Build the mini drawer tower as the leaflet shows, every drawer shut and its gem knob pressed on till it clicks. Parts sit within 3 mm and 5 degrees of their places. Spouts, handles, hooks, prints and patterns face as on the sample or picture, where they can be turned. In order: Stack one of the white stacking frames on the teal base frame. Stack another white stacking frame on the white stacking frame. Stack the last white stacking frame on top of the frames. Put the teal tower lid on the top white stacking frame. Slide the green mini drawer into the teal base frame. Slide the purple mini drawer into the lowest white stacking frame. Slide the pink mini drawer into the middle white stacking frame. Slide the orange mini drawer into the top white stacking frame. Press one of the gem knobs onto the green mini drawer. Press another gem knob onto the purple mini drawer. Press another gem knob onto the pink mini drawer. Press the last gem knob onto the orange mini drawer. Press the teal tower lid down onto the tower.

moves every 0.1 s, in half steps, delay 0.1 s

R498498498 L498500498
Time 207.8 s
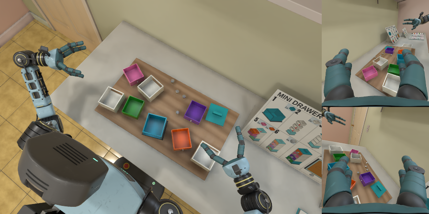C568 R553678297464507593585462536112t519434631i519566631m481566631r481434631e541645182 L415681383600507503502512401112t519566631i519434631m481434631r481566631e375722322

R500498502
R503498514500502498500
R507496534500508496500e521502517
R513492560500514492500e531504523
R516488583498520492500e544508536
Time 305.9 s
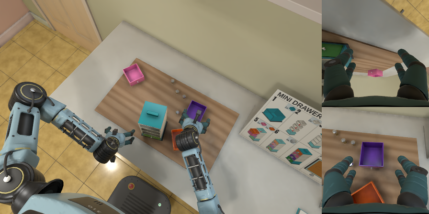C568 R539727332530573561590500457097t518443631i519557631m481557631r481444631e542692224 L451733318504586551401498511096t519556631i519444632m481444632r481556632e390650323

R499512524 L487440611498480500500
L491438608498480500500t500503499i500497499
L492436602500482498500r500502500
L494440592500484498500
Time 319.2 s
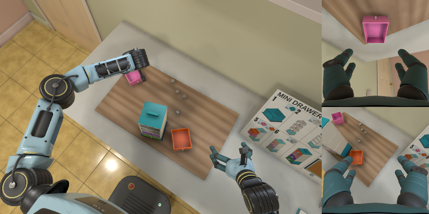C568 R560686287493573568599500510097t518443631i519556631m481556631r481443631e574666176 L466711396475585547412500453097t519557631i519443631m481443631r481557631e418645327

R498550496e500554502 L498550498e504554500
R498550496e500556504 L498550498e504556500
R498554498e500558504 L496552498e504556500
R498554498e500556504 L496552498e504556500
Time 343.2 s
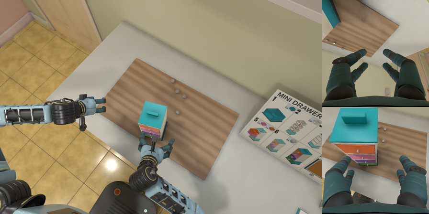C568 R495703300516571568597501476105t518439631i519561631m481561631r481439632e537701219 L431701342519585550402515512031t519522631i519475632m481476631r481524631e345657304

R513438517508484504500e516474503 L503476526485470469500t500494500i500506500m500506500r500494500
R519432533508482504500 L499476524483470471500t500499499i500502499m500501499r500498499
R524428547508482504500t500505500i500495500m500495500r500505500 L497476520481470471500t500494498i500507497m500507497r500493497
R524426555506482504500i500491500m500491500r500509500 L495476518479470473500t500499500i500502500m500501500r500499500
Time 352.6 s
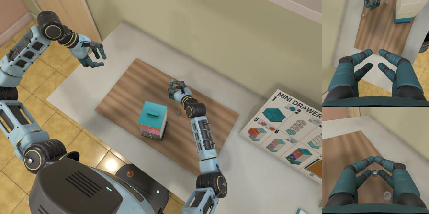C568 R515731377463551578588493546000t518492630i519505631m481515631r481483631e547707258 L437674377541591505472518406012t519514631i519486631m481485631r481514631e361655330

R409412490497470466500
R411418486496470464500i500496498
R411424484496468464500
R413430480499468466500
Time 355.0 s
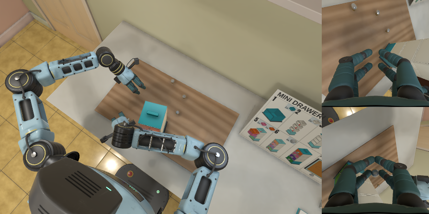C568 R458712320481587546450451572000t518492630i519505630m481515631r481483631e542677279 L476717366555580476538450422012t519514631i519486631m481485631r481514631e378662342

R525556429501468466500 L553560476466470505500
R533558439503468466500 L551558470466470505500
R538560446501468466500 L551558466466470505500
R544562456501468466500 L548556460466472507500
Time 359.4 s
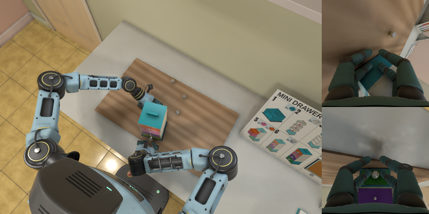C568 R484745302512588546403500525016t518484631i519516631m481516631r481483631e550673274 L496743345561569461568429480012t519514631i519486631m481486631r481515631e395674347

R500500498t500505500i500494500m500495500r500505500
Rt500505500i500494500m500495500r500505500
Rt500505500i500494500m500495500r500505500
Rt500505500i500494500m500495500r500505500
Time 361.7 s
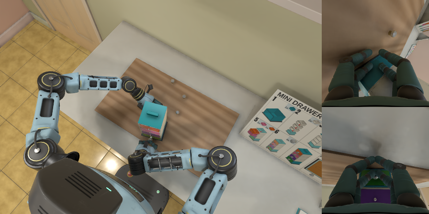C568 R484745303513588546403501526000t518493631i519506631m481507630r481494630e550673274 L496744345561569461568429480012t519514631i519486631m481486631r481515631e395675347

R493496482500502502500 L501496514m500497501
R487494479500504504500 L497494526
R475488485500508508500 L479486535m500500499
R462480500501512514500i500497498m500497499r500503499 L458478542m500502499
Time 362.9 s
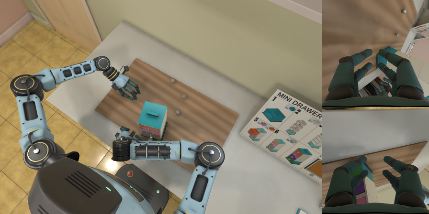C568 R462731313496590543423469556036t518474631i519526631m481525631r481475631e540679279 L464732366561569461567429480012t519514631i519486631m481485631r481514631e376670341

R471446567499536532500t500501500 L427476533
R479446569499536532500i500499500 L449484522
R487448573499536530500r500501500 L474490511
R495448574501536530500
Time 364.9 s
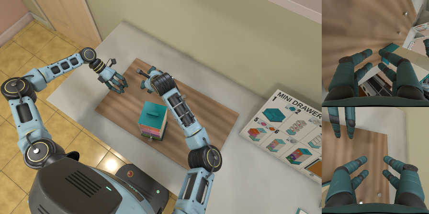C568 R489707374472579555554466577034t518475631i519525631m481525631r481475631e538684279 L451728372561569461568429480012t519514631i519486631m481485631r481514631e370669337

R587552520497536530500e525530473
R589558516497536530500
R589564512497536530500
R587566510497536530500
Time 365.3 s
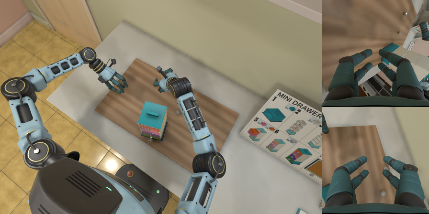C568 R504716378471575560575480563034t518475631i519525631m481525631r481475631e542690274 L451728372561569461568429480012t519514631i519486631m481485631r481514631e370669337

R584568506497534528500
R576566503499532526500
R560554501499526522500
R542540500501518516500
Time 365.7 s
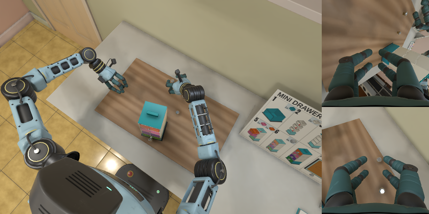C568 R518729380470571564589495546034t518475631i519525631m481525631r481475631e544696269 L451728372561569461568429480012t519514631i519486631m481485631r481514631e370669337

R524522499500510508500
hold
hold
hold
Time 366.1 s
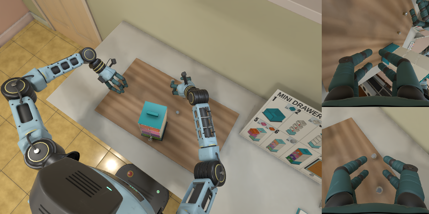C568 R523733381471569566591500541034t518475631i519525631m481525631r481475631e544699268 L451728372561569461568429480012t519514631i519486631m481485631r481514631e370669337

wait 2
R500496496
L502498496
hold
R502498496
hold
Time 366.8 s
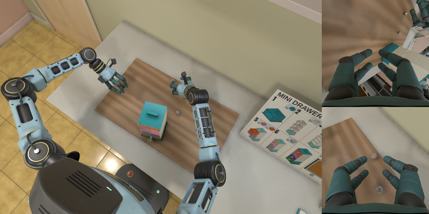C568 R522732380471569566591500541034t518475631i519525631m481525631r481475631e545699268 L451728372561569461568429480012t519514631i519486631m481485631r481514631e370669337

hold
hold
B502505500
B509516500
B516528500
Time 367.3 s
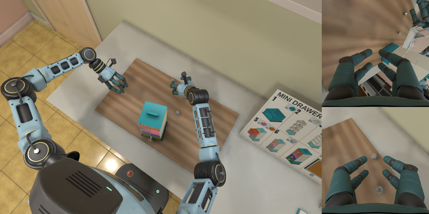C568 R522732381471569566591500541034t518475631i519525631m481525631r481475631e544699268 L451728373561569461568429480012t519514631i519486631m481485631r481514631e369669338

B519534500
B517530500
B510517500
hold
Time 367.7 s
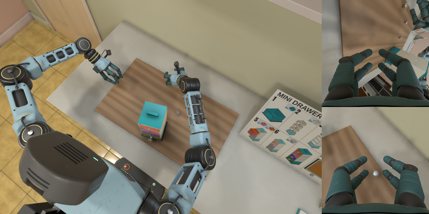C568 R514733396471570565591500541034t518475631i519525631m481525631r481475631e537699280 L443729387561568460567429481012t519514631i519486631m481485631r481514631e363669350

hold
hold
hold
hold
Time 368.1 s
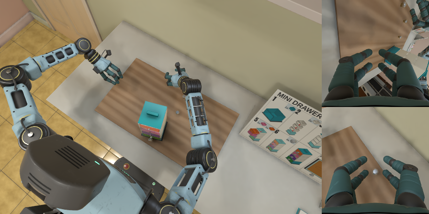C568 R516732393471569566591500541034t518475631i519525631m481525631r481475631e537699281 L444727384561569461568429480012t519514631i519486631m481485631r481514631e362669351

hold
hold
hold
hold
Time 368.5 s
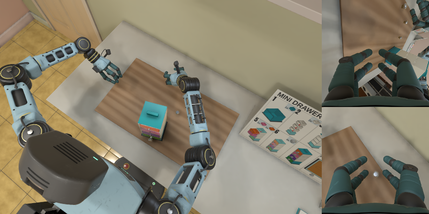C568 R515732394471569566591500541034t518475631i519525631m481525631r481475631e537699281 L443728386561569461568429480012t519514631i519486631m481485631r481514631e362669351

hold
hold
R500512498
R500524498
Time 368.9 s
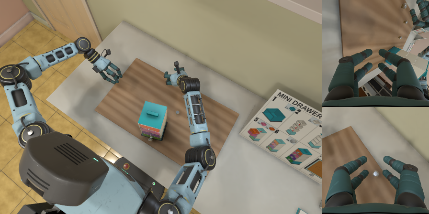C568 R515732394471569566591500541034t518475631i519525631m481525631r481475631e537699281 L443728386561569461568429480012t519514631i519486631m481485631r481514631e362669351

R500540498
R500546498
R500542498
R500530498t500505500i500495500m500496500r500504500
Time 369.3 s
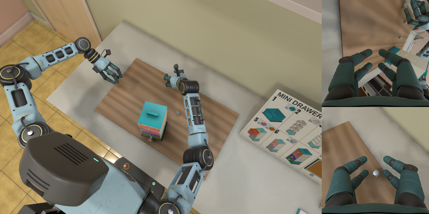C568 R515740395471569566591500541034t518475631i519525631m481525631r481475631e535701281 L444728386561569461568429480012t519514631i519486631m481485631r481514631e362669351

R502518496
R500508496t500505500i500495500m500496500r500504500
Rt500505500i500495500m500496500r500504500
Rt500505500i500495500m500496500r500504500
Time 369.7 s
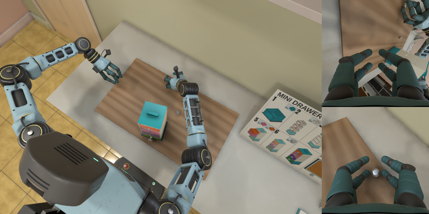C568 R515743395471569566591500541024t518480631i519520631m481521631r481479631e534702281 L444728386561569461568429480012t519514631i519486631m481485631r481514631e362669351

Rt500505500i500495500m500496500r500504500
Rt500505500i500495500m500496500r500504500
Rt500505500i500495500m500496500r500504500
Rt500505500i500495500m500501500r500499500
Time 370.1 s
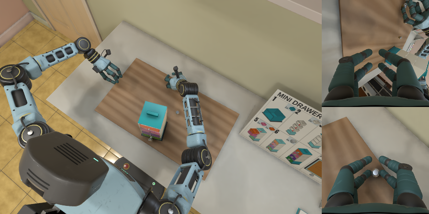C568 R515743395471569566591500541012t518486631i519515631m481518631r481483631e534702281 L443728386561569461568429480012t519514631i519486631m481485631r481514631e362669351

Rt500505500i500495500m500501500r500499500
Rt500505500i500495500
Rt500505500i500495500
R502490496t500504500i500495500
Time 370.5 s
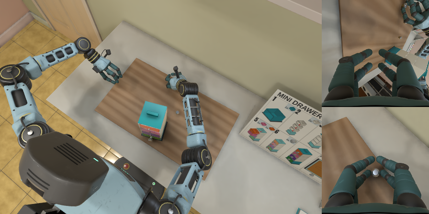C568 R515743395471569566591500541000t518492631i519509631m481518631r481482631e534702281 L444728386561569461568429480012t519514631i519486631m481485631r481514631e362669351

R502476496t500501499i500498499m500497499r500503499
R502464496500498498500t500504498i500493497m500491498r500509498
R502460492502496496500t500502500i500496500m500495500r500505500
R503464488504492490500t500502499i500496499m500498499r500502499
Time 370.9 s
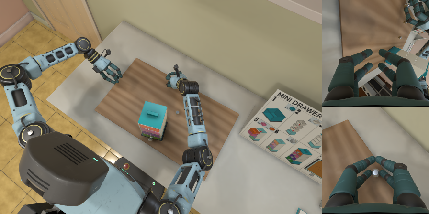C568 R515739394471570566591499541000t518494631i519507631m481517631r481484631e535701281 L444728386561569461568429480012t519514631i519486631m481485631r481514631e362669351

R505468482505486484500t500503498i500495497m500496498r500504498
R507468476507480478500t500503498i500495497
R509466472509476474500
R509464470509474470500
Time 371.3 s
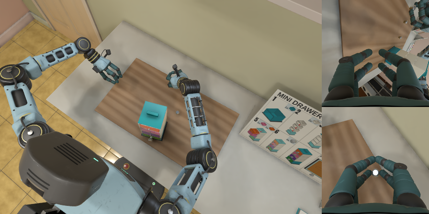C568 R516733392472570566587488549000t518494631i519507631m481517631r481484631e538700279 L443728386561569461568429480012t519514631i519486631m481485631r481514631e362669351

R509462468509472470500m500496499
R509462470509472470500
R509466470507474474500
R509472476507478478500
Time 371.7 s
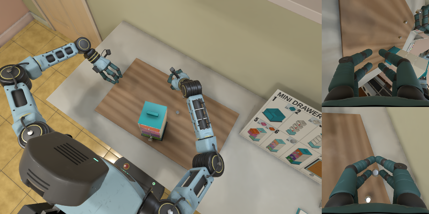C568 R517727387475571566574470561000t518494631i519507631m481517631r481484631e544698276 L443728386561569461568429480012t519514631i519486631m481485631r481514631e362669351

R505478480505482484500i500496498
R503484488504488490500
hold
Rt500502499
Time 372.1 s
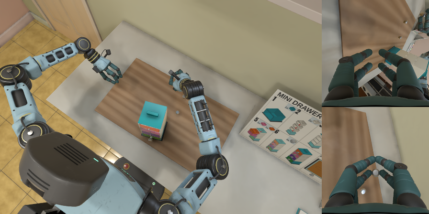C568 R518723384475572565564461567000t518494631i519507631m481517631r481484631e547697273 L444728386561569461568429480012t519514631i519486631m481485631r481514631e362669351

hold
hold
B499499500
B493493500
B483482500
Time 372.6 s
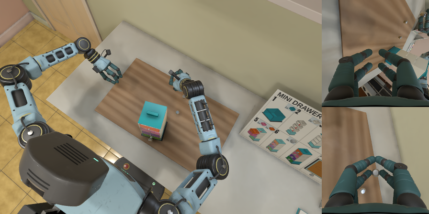C568 R518723384475572565563461567000t518494631i519507631m481517631r481484631e547697273 L444728386561569461568429480012t519514631i519486631m481485631r481514631e362669351

B473470500
B465462500
Ri500497498 B461458499
B462459499
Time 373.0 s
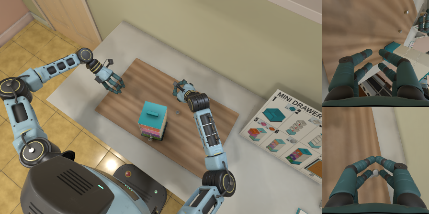C568 R524723366475572565564461567000t518494631i519507631m481517631r481484631e552697259 L449728368561569461568429480012t519514631i519486631m481485631r481514631e365669337

B467464500
B475472500
B485484500
hold
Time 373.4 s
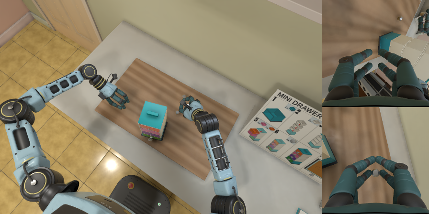C568 R529723347475572565564461567000t518494630i519507630m481517631r481484631e557697239 L455728350561569461568429480012t519514631i519486631m481485631r481514631e372669317

hold
hold
hold
hold
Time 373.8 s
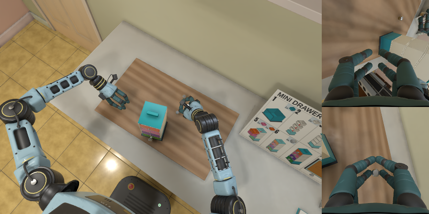C568 R529724349475572565564462567000t518494630i519507630m481517631r481484631e557697238 L454729351561569460568429480012t519514631i519486631m481485631r481514631e373669315

hold
hold
hold
hold
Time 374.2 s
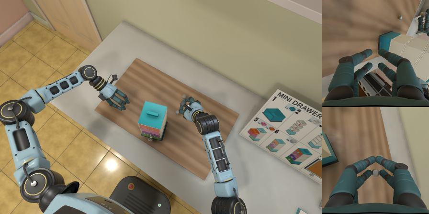C568 R529723348475572565564461567000t518494630i519507630m481517631r481484631e558697237 L454728350561569461568429480012t519514631i519486631m481485631r481514631e372669315

hold
hold
hold
R499502488502496496500 L514498499
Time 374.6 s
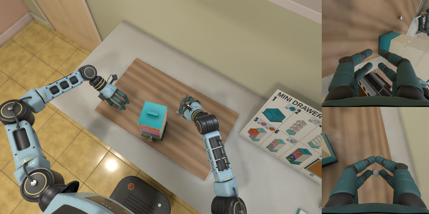C568 R529723348475572565564461567000t518494630i519507630m481517631r481484631e557697237 L454728350561569461568429480012t519514631i519486631m481485631r481514631e372669315

R497506478504492492500 L532500505
R492512462505484484500 L558504510
R490516450505480478500 L581506515502498500500
R487518440507474474500 L599506516
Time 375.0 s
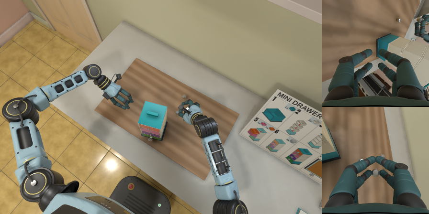C568 R528725344476572565557456569000t518494630i519507630m481517631r481484631e559698235 L461729351561569460567429480012t519514631i519486631m481485631r481514631e376670317

R487520434507472470500 L611506515
R485520431509470468500 L616504509
R483518431509468468500 L616504499
R483516431509468468500 L607502481502500500500e585504518
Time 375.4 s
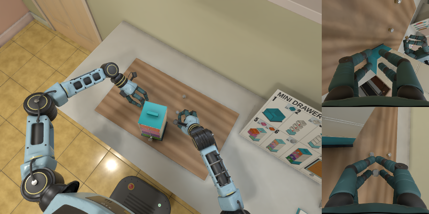C568 R526728333479573565535443575000t518494630i519507630m481517631r481484631e563699227 L480730354561569461568429480012t519514631i519486631m481485631r481514631e391672323

R481514433507468468500 L593500468e569500513
R477514433507470468500 L568498463500500500500e544498506
R475512435507470466500 L545498466500500500500e526500503
R471510435507470466500 L523500477
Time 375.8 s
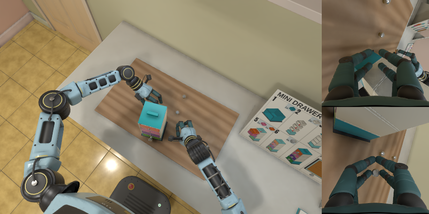C568 R523731321481574565509435576000t518494630i519507630m481517631r481484631e568699218 L495730350560569460568429480012t519514631i519486631m481485631r481514631e403672326

R467506437507470466500
R461504440507470466500
R457504442507472466500
R452502444507472466500
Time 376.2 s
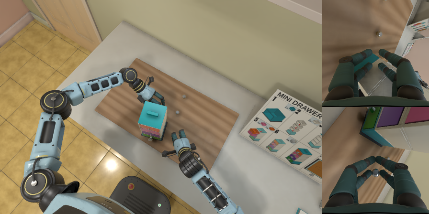C568 R517732310485574566481433571000t518494630i519507630m481517631r481484631e570698212 L497730348560569460568429480012t519514631i519486631m481485631r481514631e404672326

R446500446507472466500
R440500451507472468500e497502514
R436500455505470468500
R432500463507470466500
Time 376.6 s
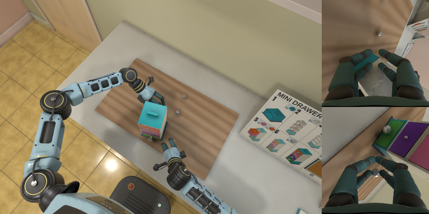C568 R508733301490574567456436563000t518494630i519507630m481517631r481484631e570699212 L497730348560569460568429480012t519514631i519486631m481485631r481514631e404672326

R433500471507470466500
R433502481509472466500
R436502491509472468500
R438506503509472468500
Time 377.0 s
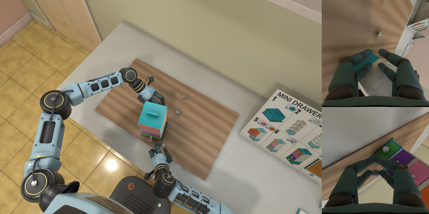C568 R496733296493572569433446550000t518494630i519507630m481517631r481484631e566701219 L497730348560569460568429480012t519514631i519486631m481485631r481514631e404672326

R442508512509470468500
R449510520509472468500
R457510524509474472500
R467508521507480478500
